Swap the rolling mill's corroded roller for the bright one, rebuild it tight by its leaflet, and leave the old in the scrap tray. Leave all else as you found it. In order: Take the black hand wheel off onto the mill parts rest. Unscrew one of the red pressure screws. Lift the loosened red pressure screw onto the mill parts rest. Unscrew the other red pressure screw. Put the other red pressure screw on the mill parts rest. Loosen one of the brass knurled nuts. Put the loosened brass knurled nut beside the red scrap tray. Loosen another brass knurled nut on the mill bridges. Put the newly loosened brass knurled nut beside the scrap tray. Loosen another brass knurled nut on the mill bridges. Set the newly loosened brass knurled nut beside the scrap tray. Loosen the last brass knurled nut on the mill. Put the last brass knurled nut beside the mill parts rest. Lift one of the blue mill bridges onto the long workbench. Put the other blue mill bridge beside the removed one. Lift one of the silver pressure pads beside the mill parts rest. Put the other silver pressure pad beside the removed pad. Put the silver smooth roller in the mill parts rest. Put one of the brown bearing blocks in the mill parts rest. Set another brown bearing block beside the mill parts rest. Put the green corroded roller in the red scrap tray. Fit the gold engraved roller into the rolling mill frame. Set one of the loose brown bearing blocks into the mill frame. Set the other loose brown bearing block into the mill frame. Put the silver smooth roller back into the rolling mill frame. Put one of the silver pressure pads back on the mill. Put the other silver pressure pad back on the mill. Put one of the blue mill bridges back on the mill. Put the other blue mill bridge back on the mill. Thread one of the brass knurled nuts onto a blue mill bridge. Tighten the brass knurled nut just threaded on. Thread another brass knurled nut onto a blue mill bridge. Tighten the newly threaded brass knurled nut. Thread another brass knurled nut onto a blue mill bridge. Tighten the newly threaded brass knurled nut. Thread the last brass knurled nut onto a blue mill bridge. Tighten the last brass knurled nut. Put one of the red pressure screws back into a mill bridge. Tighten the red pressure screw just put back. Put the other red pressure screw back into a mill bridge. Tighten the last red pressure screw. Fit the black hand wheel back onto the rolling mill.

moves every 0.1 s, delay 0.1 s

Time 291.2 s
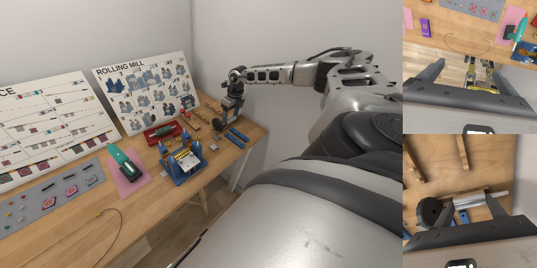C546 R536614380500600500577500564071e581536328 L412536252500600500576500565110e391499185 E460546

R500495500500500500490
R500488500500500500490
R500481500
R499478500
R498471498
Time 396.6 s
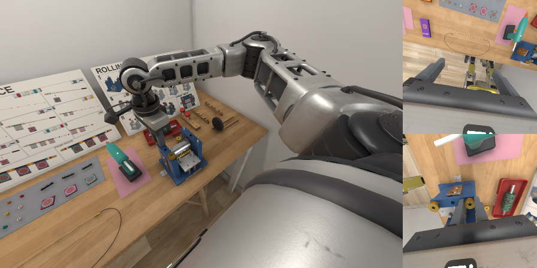C546 R465590321500600500435500576022e534531339 L412535252500600500576500565110e391499185 E460546

R501500500500554500500
R501500500500554500500
R501500500500554500500e501496500
R501500500500554500500
R501500500500554500500
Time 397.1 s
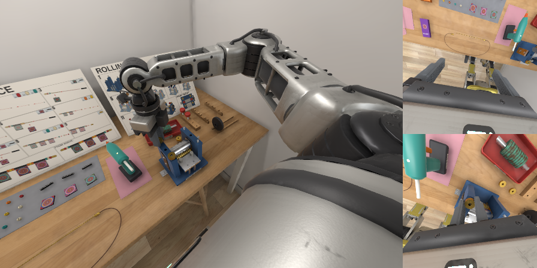C546 R465590321500600500539500592022e534530339 L412535252500600500576500565110e391498185 E460546

R501500500500555500500
R500500500500556500500
R500500500500555500500e501496500
R500500500500555500500
R500500501500555500500
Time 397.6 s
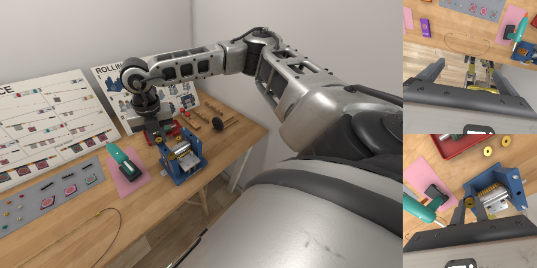C546 R465590321500600500597500526023e535529339 L412535252500600500576500565110e391498185 E460546

R500500501500555500500
R500500500500555500500
R500500500500555500500
R500500500500551500500e501496500
R500500500500532500500
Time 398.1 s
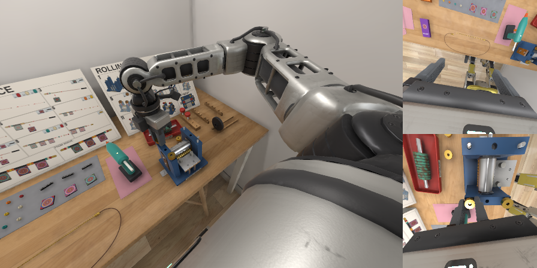C546 R465590321500600500573500432022e534529339 L412535252500600500576500565110e391498185 E460546

R500500500500513500500
hold
hold
R500500500500501500514
hold
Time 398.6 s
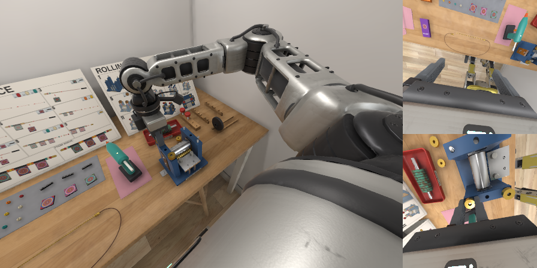C546 R465590321500600500559500419022e534528339 L412535252500600500576500565110e391498185 E460546

hold
hold
R500498500
R500488500
R501478501500497500500
R503475509500484500500
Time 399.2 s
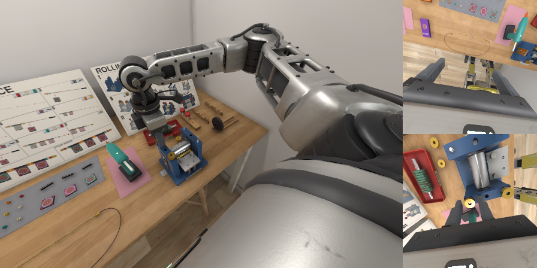C546 R465588321500600500558500419036e534527339 L412535252500600500576500565110e391498185 E460546

R506479519500469500500
R509497529500458500500
R511516534500453500500
R511529534500451500500
R510535532500450500500
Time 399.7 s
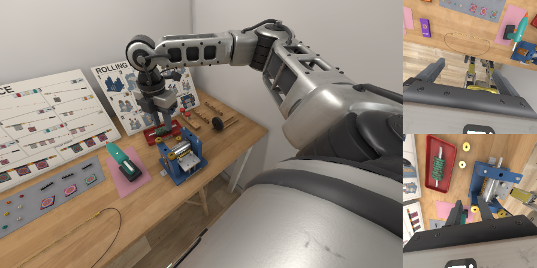C546 R469585334500600500596500474036e542530340 L412535252500600500576500565110e391498185 E460546

R510539530500450500500e508516501
R509542528501452500500e505515500
R507542521501459500500e501514500
R505538513500467500500
R502522507501481501500
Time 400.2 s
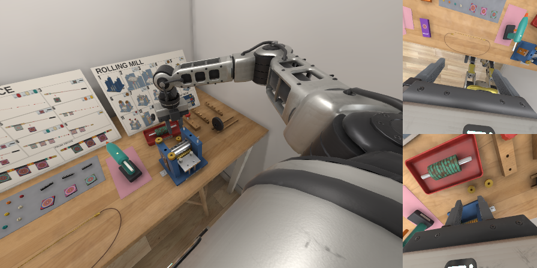C546 R474604347500600499587500550036e544536340 L412535252500600500576500565110e391498185 E460546

hold
R500500500500499500500
hold
hold
R500509499
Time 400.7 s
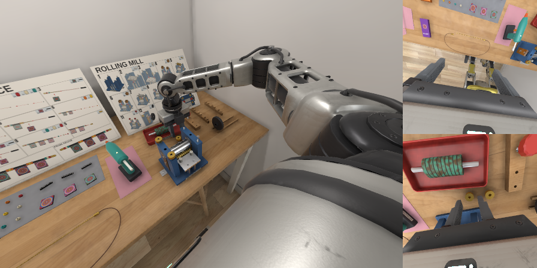C546 R474610349500600500577500564036e544538340 L412534252500600500576500565110e391498185 E460546

R500517499
R500521500
R499518500
R499511499
hold
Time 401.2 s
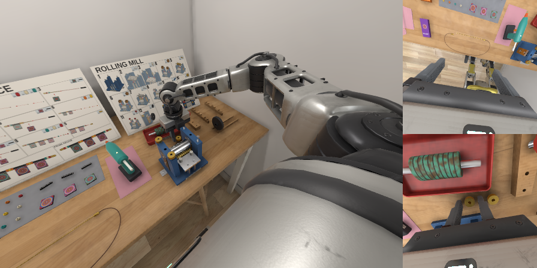C546 R474618349500600499577500564036e542542339 L412534252500600500576500565110e391498185 E460546

hold
R500500500
R500500500500500500464
hold
hold
hold
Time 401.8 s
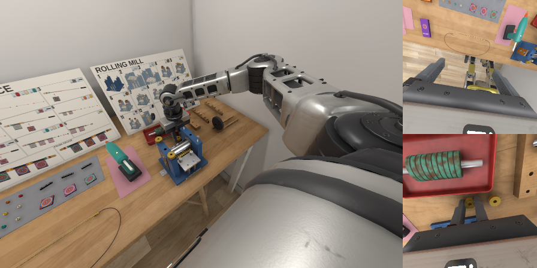C546 R474618349500600500577500564021e542542339 L412534252500600500576500565110e391498185 E460546

R500498500
R500486500
R500473500
R500467500
R501468500500497500500
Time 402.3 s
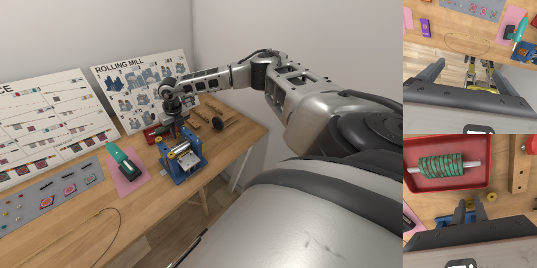C546 R474611349500600500577500564021e543540340 L412534252500600500576500565110e391498185 E460546

R501472500500479500500
R501476499500461499500
R501479498500453499500e501490500
R502481497500451500500e502490500
R503483496500450500500e505491500 Le500498499
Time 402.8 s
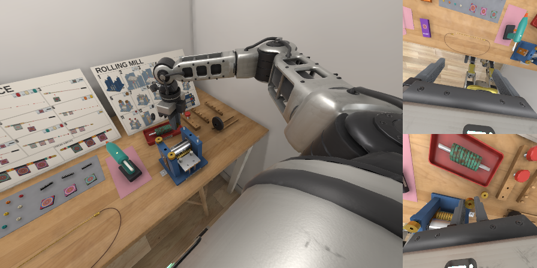C546 R475598348500600500530500596021e545535340 L412535252500600500576500565110e391499185 E460546

R504485496500451500500
R504486495500451500500
R504486495500451500500
R505488494500451500500
R505489494500450499500
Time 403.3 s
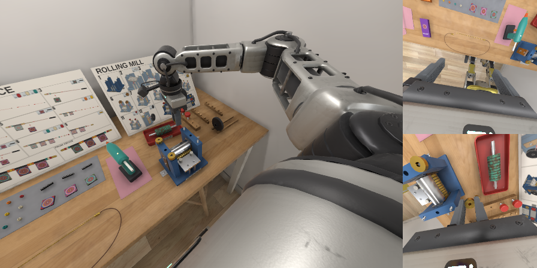C546 R477590346500600500441500581021e548531339 L412535252500600500576500565110e391498185 E460546

R505490494500450499500
R505491494500451500500e505496499
R506492493500451500500e506496499
R506493493500451500500e505497499
R506495492499451499500e506498499
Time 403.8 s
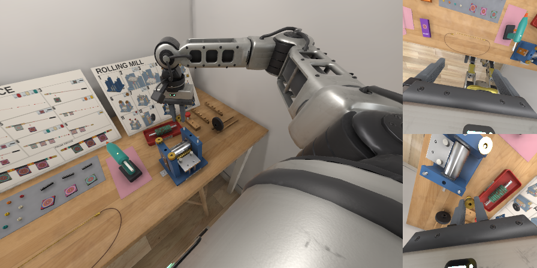C546 R480585342500600500400500501021e552530339 L412535252500600500576500565110e391499185 E460546

R507496492500451499500e505500499
R507496492500450500500e506500499
R506498493500450500500e507501499
R506503493500451500500e506502499
R505508494500454499500e506502499
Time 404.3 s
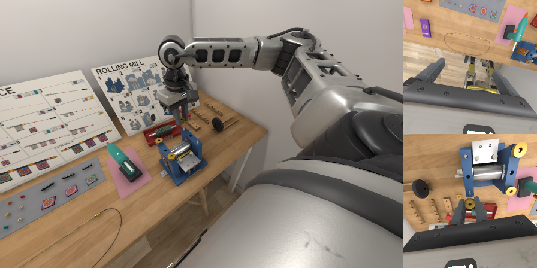C546 R483583338500600500440500420021e555530338 L412535252500600500576500565110e391498185 E460546

R503508496500471500500
R501506498
R500503500500499500500
hold
hold
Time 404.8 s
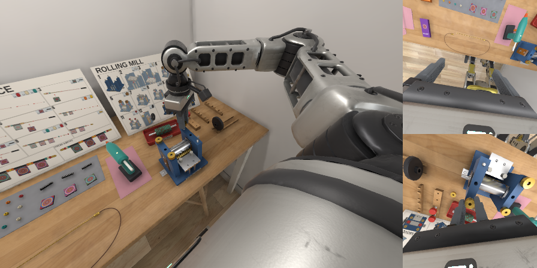C546 R484586337500600500471500404021e557530338 L412534252500600500576500565110e391498185 E460546

hold
R500501500500495500500
R500503500500491500500
R500505500500493500500
R500506501
R500506501
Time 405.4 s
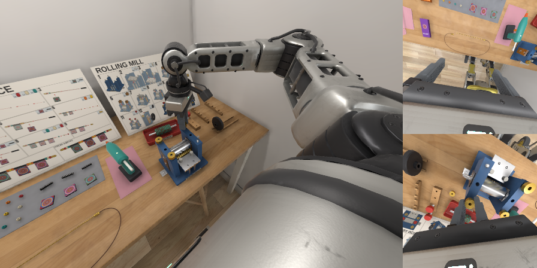C546 R484587337500600500479500402021e556531338 L412534252500600500576500565110e391498185 E460546

R500505500
R500503500
hold
hold
R500501500500523500500
R500501500500545500500
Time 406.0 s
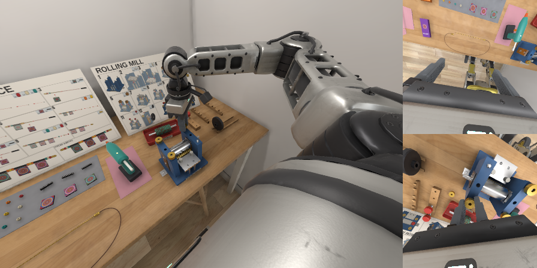C546 R484589337500600500480500402021e556531338 L412534252500600500576500565110e391498185 E460546

R500501500500554500500
R500501500500554500500
R500501500500554500500e501498500
R500501500500554500500
R500502500500554500500
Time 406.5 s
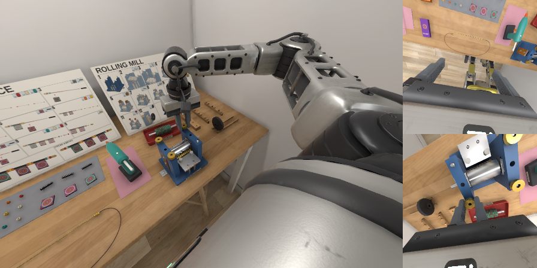C546 R484589337500600500409500459021e556532338 L412535252500600500576500565110e391498185 E460546

R500502500500554500500
R501501500500554500500e500499500
R501501500500554500500 Le500501500
R501501500500554500500e500499500
R501501500500554500500 Le500502501
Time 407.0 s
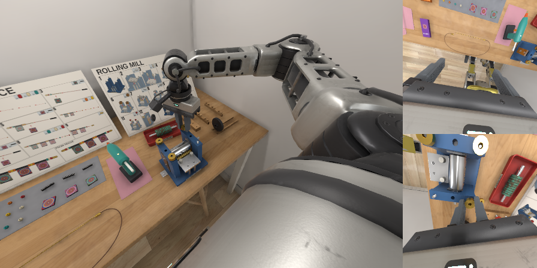C546 R484590337500600500417500556021e556533338 L412535252500600500576500565110e391499185 E460546

R501502500500554500500e500498500
R501501500500554500500
R501501500500554500500
R501501500500554500500
R501501500500554500500e500498499
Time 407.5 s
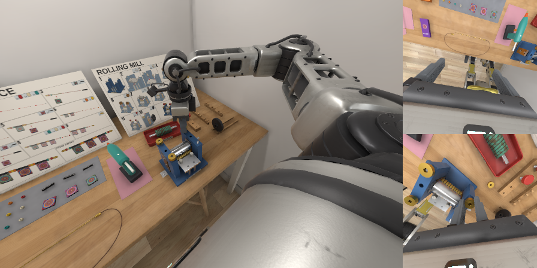C546 R484590337500600500503500600021e556533338 L412536252500600500576500565110e391499185 E460546

R501501500500554500500
R501501500500554500500
R501502500500554500500
R501501500500554500500
R501501500499554500500e500497500
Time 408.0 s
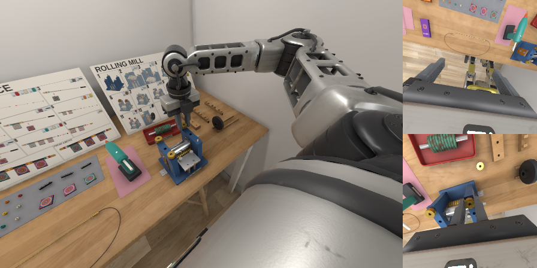C546 R484588337500600500587500550021e556530338 L412533252500600500576500565110e392498185 E460546

R501501500499554500500
R501501500500554500500
R500501500500555500500
R500501500500555500500
R500501500500554500500e500498500
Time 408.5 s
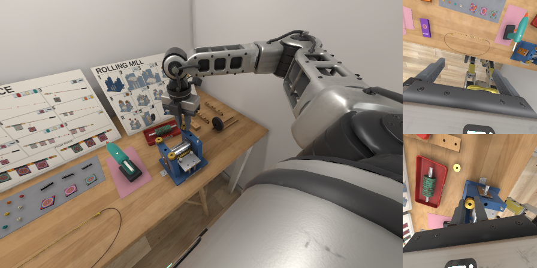C546 R484589337500600500588500452021e556531338 L412535252500600500576500565110e391499185 E460546

R500501500500550500500
R500501500500531500500
R500501500500511500500
hold
hold
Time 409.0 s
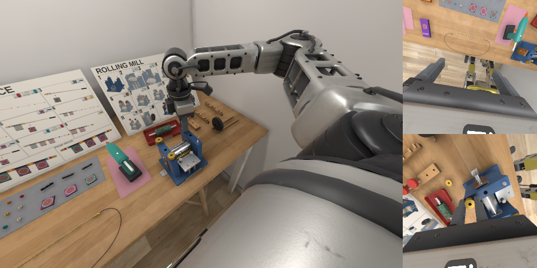C546 R484589337500600500538500407021e556531338 L412535252500600500576500565110e391499185 E460546

R500501500500477500515
R500501500500455500500
R500501500500446500500
R500500500500445500500e499499500
R500500500500446500500
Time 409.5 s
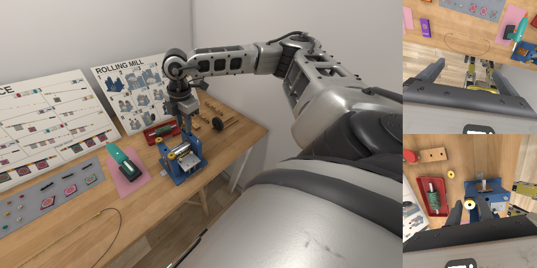C546 R484590337500600500579500439036e556532338 L412535252500600500576500565110e391499185 E460546

R499500500500446500500
R500500500500446500500
R500500500500446500500e500499500
R500500500500446500500
R500499500500446500500
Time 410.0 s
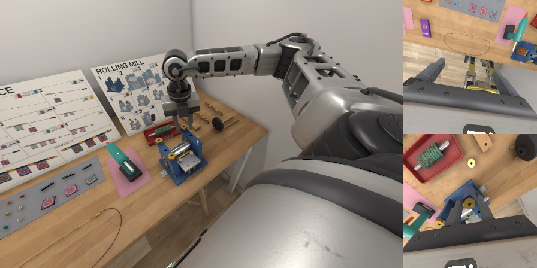C546 R484590337500600500593500535036e556532338 L412535252500600500576500565110e391499185 E460546

R500500500500446500500
R500500500500446500500
R500500500500446500500e501498499
R500500500500446500500 Le501502500
R500499500500446500500
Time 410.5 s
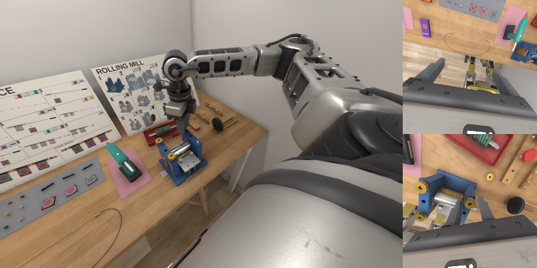C546 R484589337500600500519500598036e556531338 L412535252500600500576500565110e391499185 E460546

R499499500500446500500
R500502500500446500500
R500500500500446500500
R500500500500446500500
R500500500500446500500
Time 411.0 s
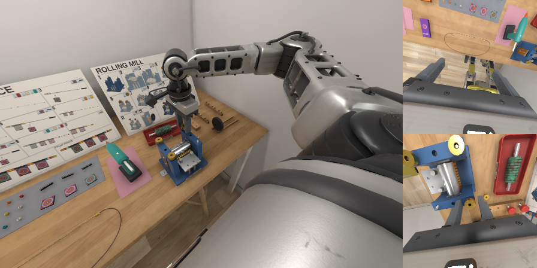C546 R484590337500600500426500568036e556532338 L412535252500600500576500565110e391498185 E460546

R500500500500447500500
R500500500500447500500
R500500500500446499500e500497500
R500500501500446499500
R500500500500446500500
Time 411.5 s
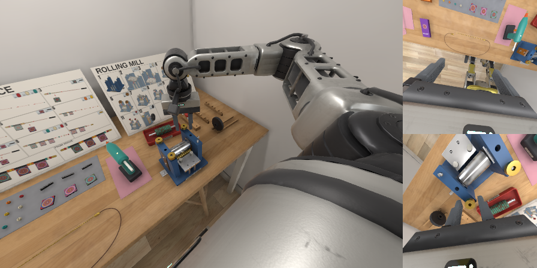C546 R484589337500600500407500464036e556531338 L412534252500600500576500565110e391498185 E460546

R500500500500446500500
R500500500500446500500
R500500500500450500500
R500500500500468500500e499497500
R500500500
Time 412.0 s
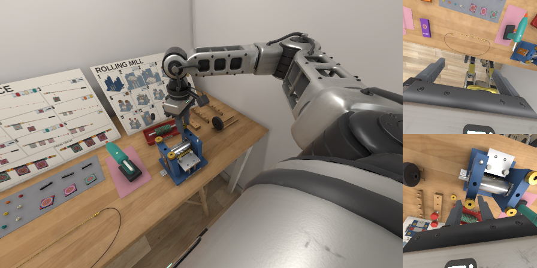C546 R484589337500600500470500405036e556532338 L412534252500600500576500565110e391498185 E460546

hold
hold
R500500500500523500464
R500500500500545500500
R500500500500553500500
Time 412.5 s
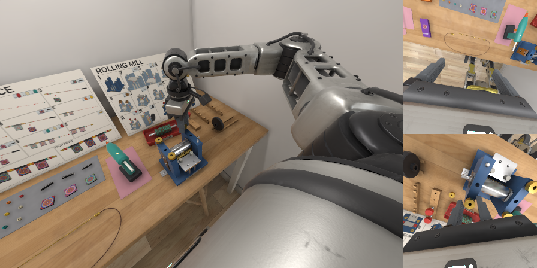C546 R484590337500600500467500406022e556532338 L412535252500600500576500565110e391498185 E460546

R500500500500554500500
R500500500500554500500e499499500
R500500500500554500500
R500500500500554500500
R500500500500554500500e499499500
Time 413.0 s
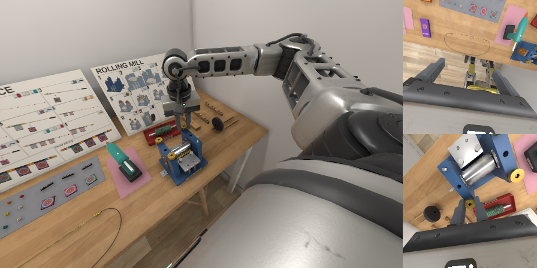C546 R484590337500600500401500488022e556533338 L412535252500600500576500565110e391499185 E460546

R500500500500554500500
R500500500500554500500
R500500500500554500500e499499500
R500500500500554500500
R500500500500554500500
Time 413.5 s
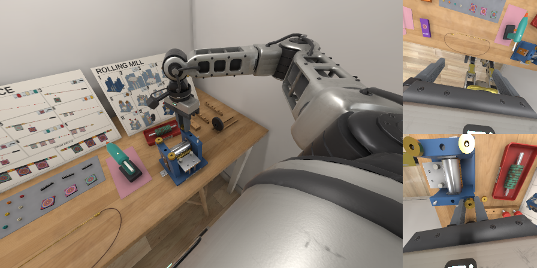C546 R484590337500600500430500571022e556532338 L412535252500600500576500565110e391499185 E460546

R500500500500554500500e500499500
R500500500500554500500
R500500500500554500500
R500500500500554500500e501499500
R500500500500554500500
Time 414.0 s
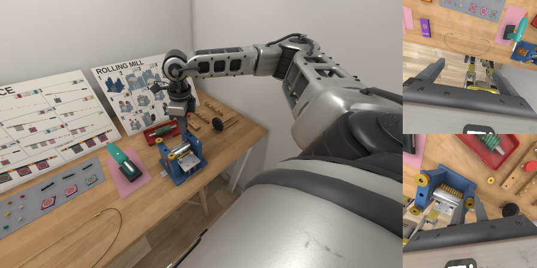C546 R484590337500600500533500594022e556532338 L412535252500600500576500565110e391499185 E460546

R500500500500554500500
R500500500500554500500e501498499
R500500500500554500500
R500500500500554500500
R500500500500554500500
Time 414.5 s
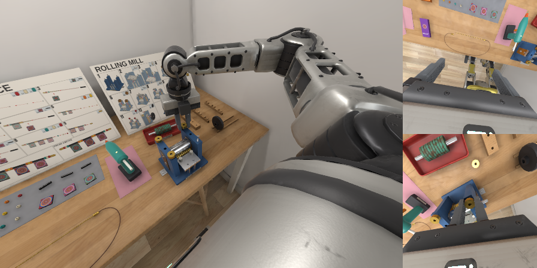C546 R484588337500600500595500531022e556530338 L412533252500600500576500565110e392498185 E460546

R500500500500554500500
R500500500500554500500e502496500
R500500500500554500500
R500500500500554500500
R500500500500551500500
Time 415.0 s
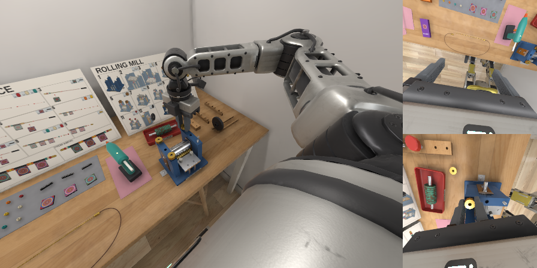C546 R484590337500600500577500436022e556531338 L412535252500600500576500565110e391498185 E460546

R500500500500532500500
R500500500500511500500
hold
hold
R500500500500478500514
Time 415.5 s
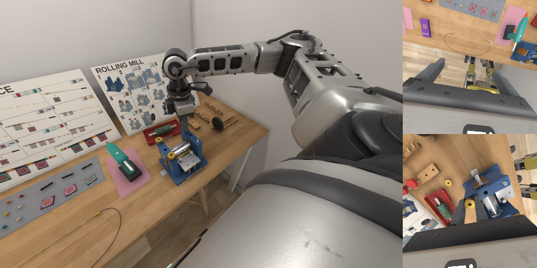C546 R484590337500600500538500407022e556531338 L412535252500600500576500565110e391498185 E460546

R500500500500455500500
R500500500500446500500
R501500500501446500500e499499500
R501500500501446500500
R500500500500446500500
